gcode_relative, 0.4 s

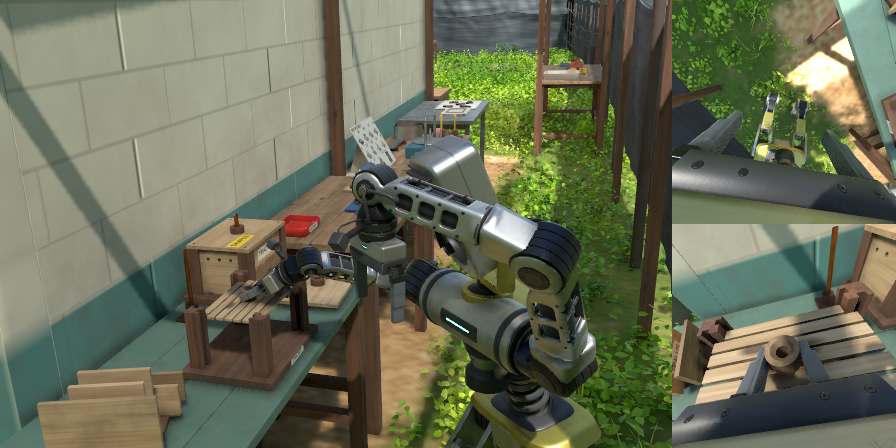R 340 -620 184, 61 -61 -51, -71 -70 -1, 42. L 334 72 418, 0 0 -100, 0 -100 0, 110. Base. Camera 870 1011 906, -42 -86 -30, -89 45 -5

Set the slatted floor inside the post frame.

T1 G91 G1 X-0.3 Y0.0 Z-63.3 A0.0 B0.0 C0.0 S31.5
